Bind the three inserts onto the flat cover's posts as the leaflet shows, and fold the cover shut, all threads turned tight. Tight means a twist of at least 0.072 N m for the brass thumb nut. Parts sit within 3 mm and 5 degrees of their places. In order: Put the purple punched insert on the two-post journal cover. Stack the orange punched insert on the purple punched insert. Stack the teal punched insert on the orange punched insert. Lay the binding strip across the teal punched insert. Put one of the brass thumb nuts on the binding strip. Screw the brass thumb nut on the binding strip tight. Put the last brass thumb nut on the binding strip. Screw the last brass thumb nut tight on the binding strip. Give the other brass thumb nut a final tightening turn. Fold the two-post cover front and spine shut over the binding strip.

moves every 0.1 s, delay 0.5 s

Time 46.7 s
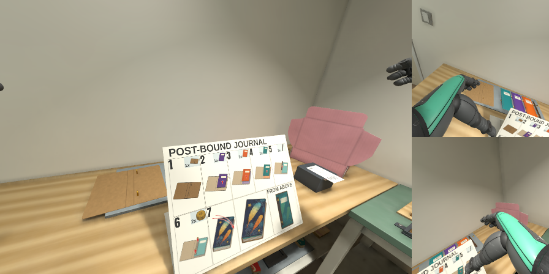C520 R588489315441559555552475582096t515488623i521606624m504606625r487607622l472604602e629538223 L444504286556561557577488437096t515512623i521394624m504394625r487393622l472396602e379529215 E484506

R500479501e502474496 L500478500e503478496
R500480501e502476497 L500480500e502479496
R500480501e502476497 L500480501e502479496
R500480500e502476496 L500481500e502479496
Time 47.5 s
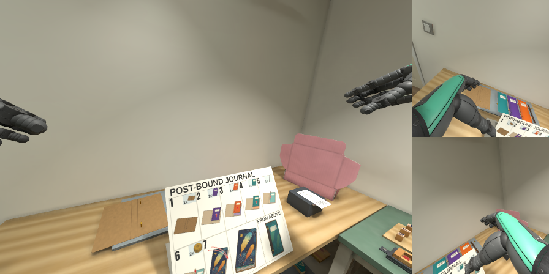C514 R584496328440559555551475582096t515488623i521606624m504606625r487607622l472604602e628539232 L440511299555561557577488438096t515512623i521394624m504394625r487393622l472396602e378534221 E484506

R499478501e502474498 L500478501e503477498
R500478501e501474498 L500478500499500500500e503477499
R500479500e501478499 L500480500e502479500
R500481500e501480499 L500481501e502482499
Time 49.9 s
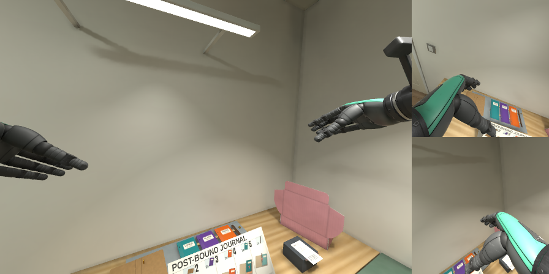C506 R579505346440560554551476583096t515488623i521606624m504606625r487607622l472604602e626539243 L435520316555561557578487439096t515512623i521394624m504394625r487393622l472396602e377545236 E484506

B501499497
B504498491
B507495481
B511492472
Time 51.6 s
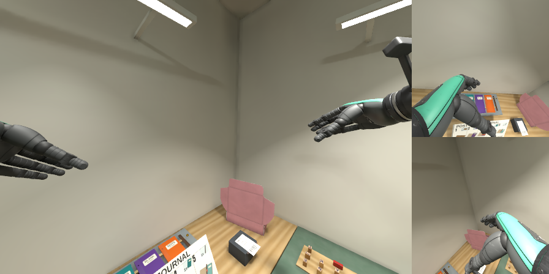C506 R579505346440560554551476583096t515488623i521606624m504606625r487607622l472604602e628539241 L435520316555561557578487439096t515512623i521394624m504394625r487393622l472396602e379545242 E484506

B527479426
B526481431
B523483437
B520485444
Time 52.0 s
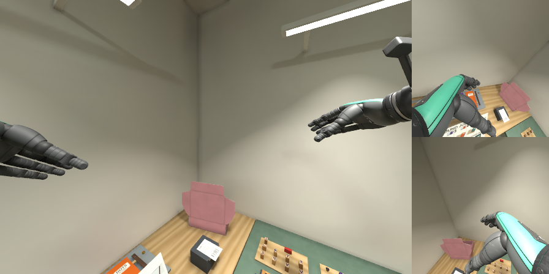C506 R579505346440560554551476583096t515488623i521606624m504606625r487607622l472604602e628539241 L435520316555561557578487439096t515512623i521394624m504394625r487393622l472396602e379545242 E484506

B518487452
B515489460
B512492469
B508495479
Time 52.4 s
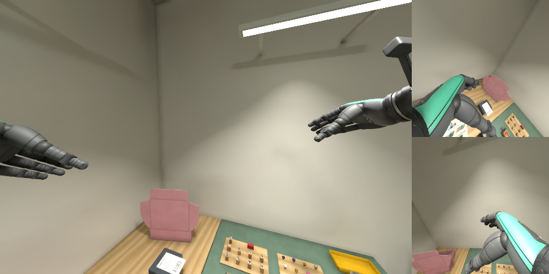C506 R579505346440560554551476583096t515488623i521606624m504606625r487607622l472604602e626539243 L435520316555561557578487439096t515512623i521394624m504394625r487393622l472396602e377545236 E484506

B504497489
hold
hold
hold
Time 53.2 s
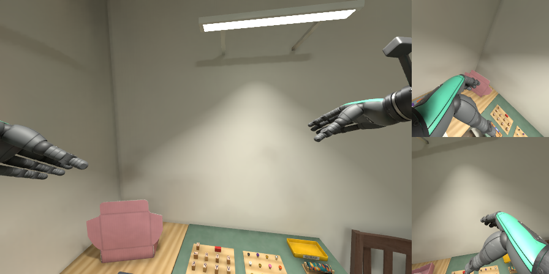C506 R579505346440560554551476583096t515488623i521606624m504606625r487607622l472604602e626539243 L435520316555561557578487439096t515512623i521394624m504394625r487393622l472396602e377545236 E484506

E540518
E573532
E605545
E630556
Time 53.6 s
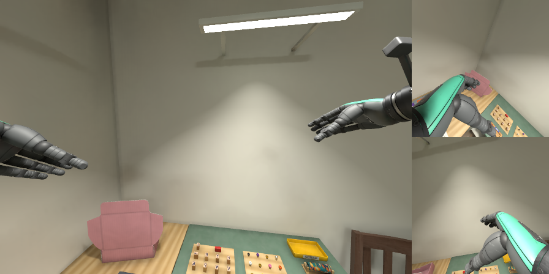C506 R579505346440560554551476583096t515488623i521606624m504606625r487607622l472604602e626539243 L435520316555561557578487439096t515512623i521394624m504394625r487393622l472396602e377545236 E485506

E647564
E653567
E648565
E632558
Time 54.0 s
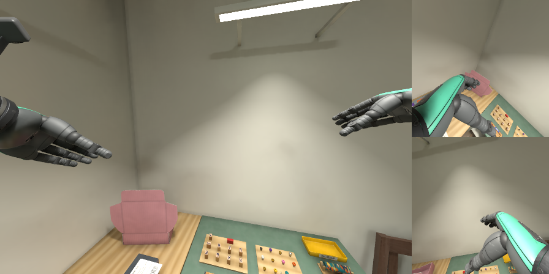C511 R600503329451560564565476572096t515488623i521606624m504606625r487607622l472604602e627537220 L453518327564561546565487425096t515512623i521394624m504394625r487393622l472396602e381543259 E495511

E606547
E573532
hold
hold
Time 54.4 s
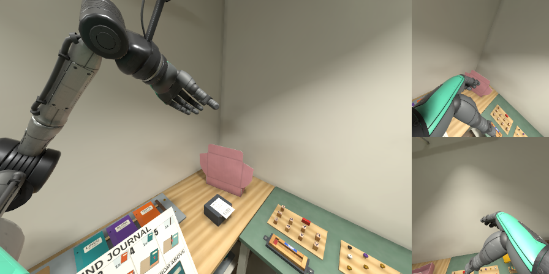C524 R638497265491560580593476529096t515488623i521606624m504606625r487607622l472604602e606532157 L511513338579561507518487402096t515512623i521394624m504394625r487393622l472396602e414538316 E526524

hold
hold
hold
hold
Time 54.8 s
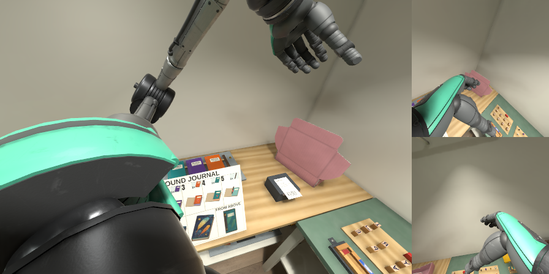C537 R639492193532560574595476478096t515488623i521606624m504606625r487607622l472604602e557527115 L565508320571561466467487407096t515512623i521394624m504394625r487393622l472396602e471533349 E556537

hold
Lt500501500i500499500
Lt500506498i500493497m500496498r500499499
Lt500514493i500484491m500489494r500492496l500496497
Lt502520487i500478485m500481487r500484490l499489492
Lt502519486i500481486m500481486r500482487l499485488
Lt499511491r500488490l498484486
Lt499504495i500495494m500493494r500493494
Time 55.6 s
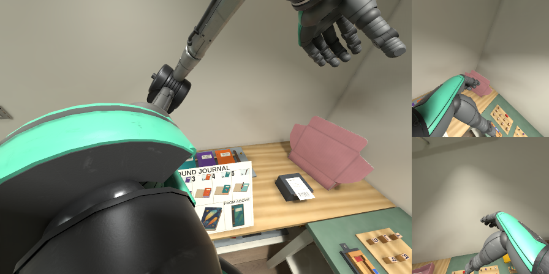C538 R638492188534560573594476475096t515488623i521606624m504606625r487607622l472604602e553526113 L568507317570561464463487408096t515512623i521394624m504394625r487393622l472396602e475532350 E558538

Lt499501497r500494495
Ll499496495
hold
L501501501500501500500
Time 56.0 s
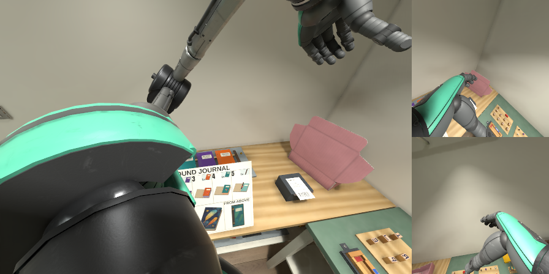C538 R638492188534560573594476475096t515488623i521606624m504606625r487607622l472604602e553526113 L568507317570561464463487408096t517534610i521373611m504374612r487377611l471384593e475532350 E558538

L502504502500502501500
L503507504501504503500
L504510506501506503500e500510500
L505514508501507504500e501513500
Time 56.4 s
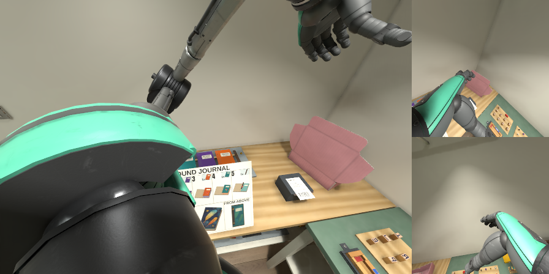C538 R638492188534560573594476475096t515488623i521606624m504606625r487607622l472604602e553526113 L568507317570561464463487408096t516536606i521370607m504370608r487370605l470378587e475532350 E558538

L507518510501509504500e498515500
L507521513502510504500e497514499
L507525515502511505500e496516499
L507527516502513504500e494519499
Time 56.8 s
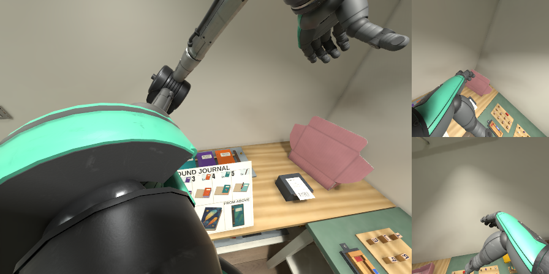C538 R638492188534560573594476475096t515488623i521606624m504606625r487607622l472604602e553526113 L569509318568563462461487409096t516536606i521370607m504370608r487369604l470376585e474533350 E558538

L506531518502514504500e493520498
L505537521502514503500e490521497
L504538523503514502500e489521496
L501543526503513501500e487521495
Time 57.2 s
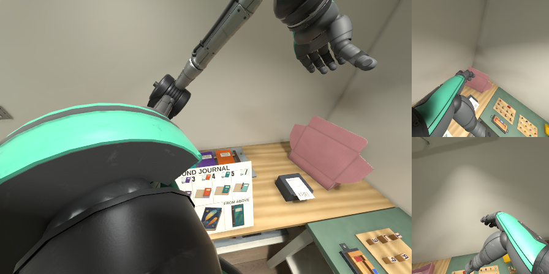C538 R638492188534560573594476475096t515488623i521606624m504606625r487607622l472604602e553526113 L571517322558567455450486414096t516536606i521370607m504370608r487369604l470376585e474539350 E558538

L499546528504513500500e486521494
L496550529505513500500e484521493
L492553530506512499500e483521491
L489556532506511498500e480519490
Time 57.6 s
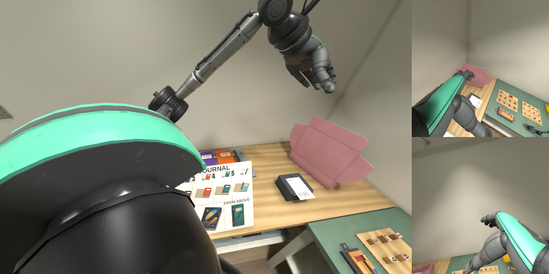C538 R638492188534560573594476475096t515488623i521606624m504606625r487607622l472604602e553526113 L573532330543572445433485428096t516536606i521370607m504370608r487369604l470376585e470550349 E558538

L485558533507510498500e479515490
L480560534509509498500e478513490
L475561533510508498500e477512489
L471561532511507499500e477510489
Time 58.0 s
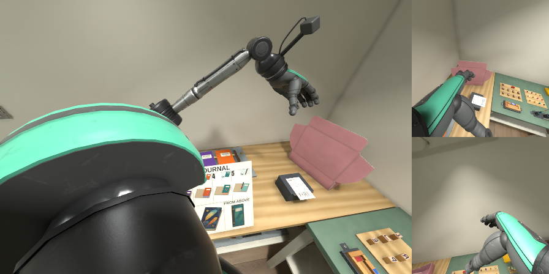C538 R638492188534560573594476475096t515488623i521606624m504606625r487607622l472604602e553526113 L572553342531576442420488442096t516536606i521370607m504370608r487369604l470376585e463559346 E558538

L467560532512506500500e478506489
L463559531513506501500e478504489
L459556529514505502500e478501489
L456554527514505503500e479500490
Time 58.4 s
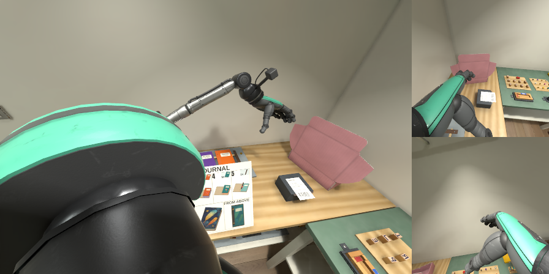C538 R638492188534560573594476475096t515488623i521606624m504606625r487607622l472604602e553526113 L564578356526581447412497453096t516536606i521370607m504370608r487369604l470376585e454565341 E558538

L454549526514505504500e481498491
L454545524514504505500e482497492
L455539522514504505500e484496492
L456534519513504505500e486495494
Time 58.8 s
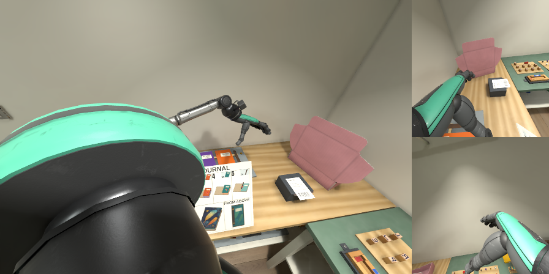C538 R638492188534560573594476475096t515488623i521606624m504606625r487607622l472604602e553526113 L549604370521589459408505462096t516536606i521370607m504370608r487369604l470376585e444568336 E558538

L458529517511504506500e487494494
L461526514510504506500e489495495
L466520512509504506500e491495496
L471516510508503505500e493495497
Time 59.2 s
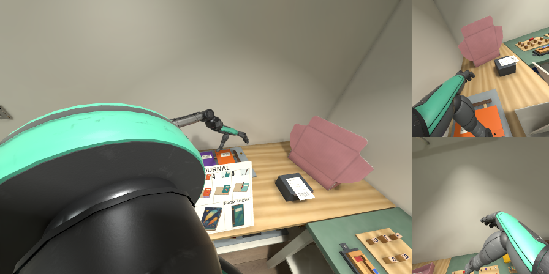C538 R638492188534560573594476475096t515488623i521606624m504606625r487607622l472604602e553526113 L529625381514596477405507469096t516536606i521370607m504370608r487369604l470376585e437567332 E558538

L477512508506502504500e495496498
L483509506504502503500e496497498
L490505503502501502500
L496502501
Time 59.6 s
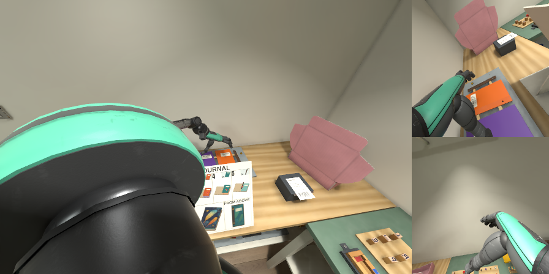C538 R638492188534560573594476475096t515488623i521606624m504606625r487607622l472604602e553526113 L511637389506599492403504476096t516536606i521370607m504370608r487369604l470376585e432565330 E558538

L499500500501500501500
hold
L500499500
Lt500499501i500501501m500501501r500501501l501502502
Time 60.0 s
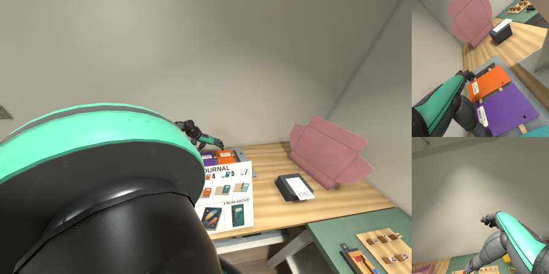C538 R638492188534560573594476475096t515488623i521606624m504606625r487607622l472604602e553526113 L502642392501600499402501480096t516536606i521370607m504370608r487369604l470376585e430564329 E558538

L500504500t499494507i500507506m500507506r500507506l502506507
L500510500t500488510i500512510m500512510r500512510l502511511
L500513500i500512510m500512510r500512509l501512510
L501514500t500491506i500513509m500512509r500512509l500510508
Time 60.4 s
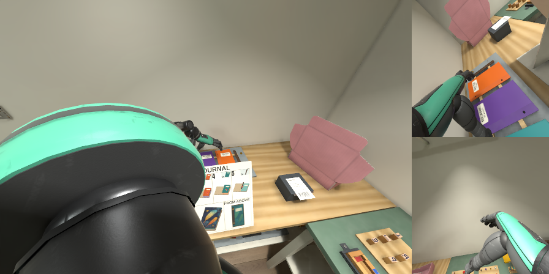C538 R638492188534560573594476475096t515488623i521606624m504606625r487607622l472604602e553526113 L501642392500600500402500480096t516536606i521370607m504370608r487369604l470376585e430563329 E558538

L500514500t500495503i500506504m500506503r500510507l500505503
L500514501t500496502i500507504m500506503r500504503l500502502
L500513500t500497502m500504502r500503502
L500514500t500495503
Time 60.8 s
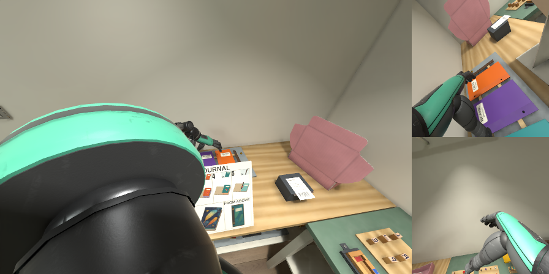C538 R638492188534560573594476475096t515488623i521606624m504606625r487607622l472604602e553526114 L501644392500600500402500480096t515531612i521376612m504375613r487375610l471382592e430564329 E558538

L500513500500501500500t500498501i500504502
L501511500t500505497i500501500r500501500
L500508500500500500500t500499501
L500504500t500492503i500502501m500502501
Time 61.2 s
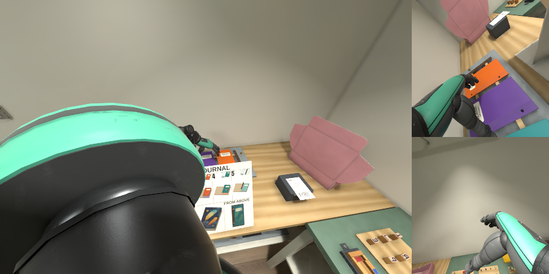C538 R638492188534560573594476475096t515488623i521606624m504606625r487607622l472604602e553526113 L501651392500600500402500480096t515521618i521388621m504387621r487388619l472391599e433569328 E558538

L500502500t500481506i500507503m500505501
Lt500498501i500499500m500499500l500499499
Lm500498500
hold
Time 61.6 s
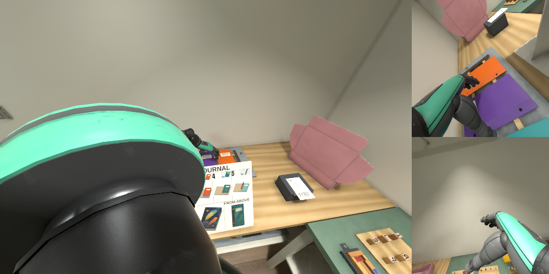C538 R638492188534560573594476475096t515488623i521606624m504606625r487607622l472604602e553526113 L502655392500600500402500481096t515519619i521392623m504390623r487389620l472392600e435572328 E558538

Ll499497498
hold
hold
L500509497
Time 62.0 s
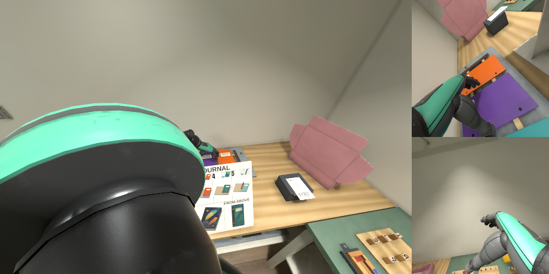C538 R638492188534560573594476475096t515488623i521606624m504606625r487607622l472604602e553526113 L502657392500600500402500480096t515508623i521396624m504393624r487389619l472392600e436573328 E558538

L499518494l500499499
L499518494e505507498
L500512497
L500507499
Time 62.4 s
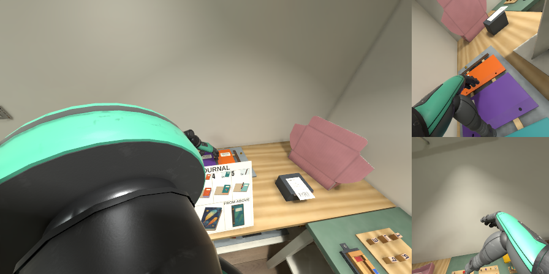C538 R638492188534560573594476475096t515488623i521606624m504606625r487607622l472604602e553526113 L502657392500600500402500480096t515516621i521391622m504389624r487389619l472392600e436573328 E558538

L500505499l499497498
L502502501
L503501501
L505501501
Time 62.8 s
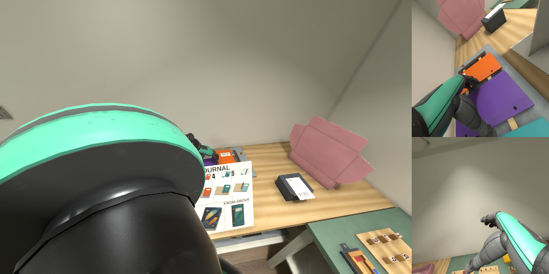C538 R638492188534560573594476475096t515488623i521606624m504606625r487607622l472604602e553526113 L501663390500600500402500480096t515516621i521390622m504389624r487389619l472393600e438576327 E558538

L506501501t500499500l500499499
L505500501
L502499500500500499500
L498496499500500496500
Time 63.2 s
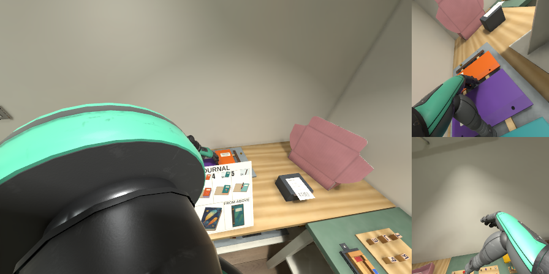C538 R638492188534560573594476475096t515488623i521606624m504606625r487607622l472604602e553526113 L502665390500600500402500480096t515517621i521390622m504389624r487389619l472392600e439577327 E558538

L494494499501500494500l499497498
L494497499501500496500
L496501500501500498500
L498502500
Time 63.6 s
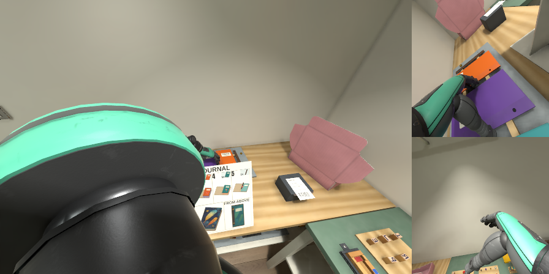C538 R638492188534560573594476475096t515488623i521606624m504606625r487607622l472604602e553526113 L504665391500600500402500480096t515516621i521391622m504390624r487389619l472393600e440578327 E558538

L499502500l500499499
L496501499
L493500498
L492499498l499497498
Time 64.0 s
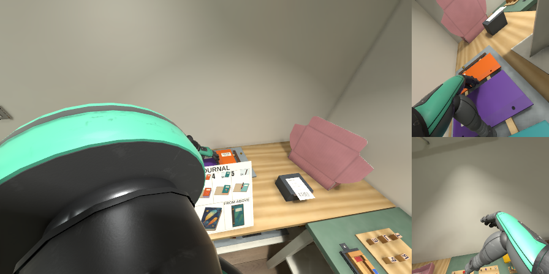C538 R638492188534560573594476475096t515488623i521606624m504606625r487607622l472604602e553526113 L502664390506600501402506480096t515516621i521391622m504390624r487389619l472392600e438579325 E558538

L494499499
hold
L501501500499500501500l500499500
L506502501499500503500
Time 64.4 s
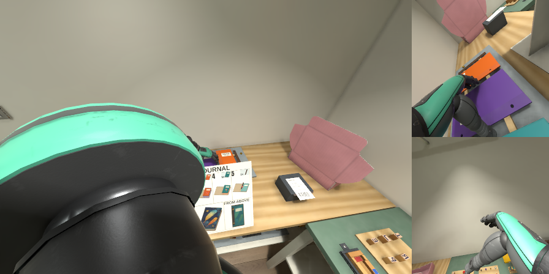C538 R638492188534560573594476475096t515488623i521606624m504606625r487607622l472604602e553526113 L501664390507600501402507480096t515516621i521391622m504390624r487389619l472393600e438579324 E558538

L508501502499500504500l501501501
L506502501499500504500
L504505501500500503500
L502508501500500502500m500501500
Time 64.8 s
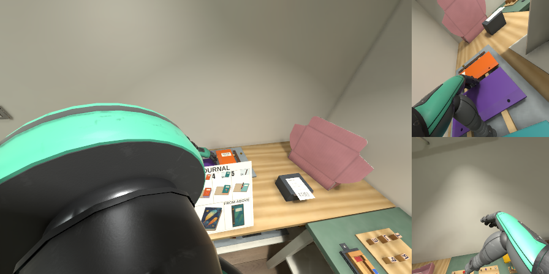C538 R638492188534560573594476475096t515488623i521606624m504606625r487607622l472604602e553526113 L499664390507600501402507480096t515516621i521391622m504390624r487389619l471391599e436579323 E558538

L501510500
L501505500i500501500l499499499
hold
Ll500499499
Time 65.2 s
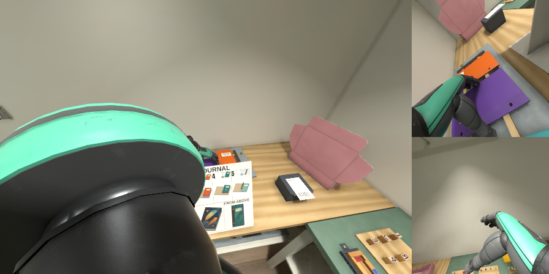C538 R638492188534560573594476475096t515488623i521606624m504606625r487607622l472604602e553526113 L501665390501600500402501480096t515516621i521390622m504389623r487389619l472392600e439578326 E558538

hold
Ll500498499
L500500500
L500499500t500498501i500502501m500502501r500502501l499503502
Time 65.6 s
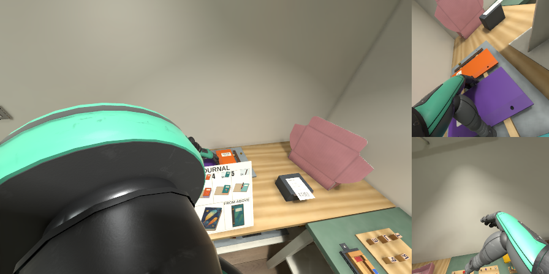C538 R638492188534560573594476475096t515488623i521606624m504606625r487607622l472604602e553526113 L502668391500600500402500480096t515516621i521390622m504390623r487389619l472392600e441579326 E558538

Lt500492503i500507503m500508502r500508502l500508505
L500499500t500489503i500511503m500512502r500511502l500511506
Lt500501500i500499500m500512502r500510501l500509504
Lt499499501i500499500m500498500r500503501l500498499
Lt499493502i500499500r500500501
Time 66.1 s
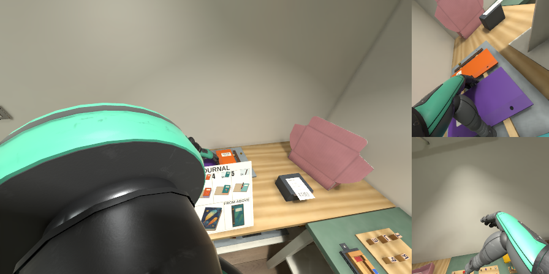C538 R638492188534560573594476475096t515488623i521606624m504606625r487607622l472604602e553526113 L502668390500600500402500480096t515516621i521390622m504390623r487389619l472393600e441579326 E558538

Lt499490503i500503501l500494497
Lt499488504i500505502m500500501r501502501l500499500
Lm500503501r501501500l500501501
hold
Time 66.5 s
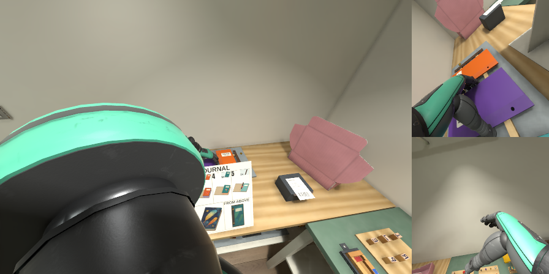C538 R638492188534560573594476475096t515488623i521606624m504606625r487607622l472604602e553526113 L502667390500600500402500480096t516517621i521393623m504396625r487397621l472405607e440579326 E558538

hold
L500497500r500502501
L499492500
L497485500
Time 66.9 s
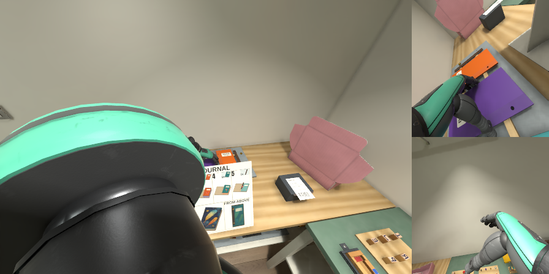C538 R638492188534560573594476475096t515488623i521606624m504606625r487607622l472604602e553526114 L502667390500600500402500480096t516516621i521392623m504393625r487394621l472399604e441579326 E558538

L492480499
L478480496e476480498
L463483493
L450491491
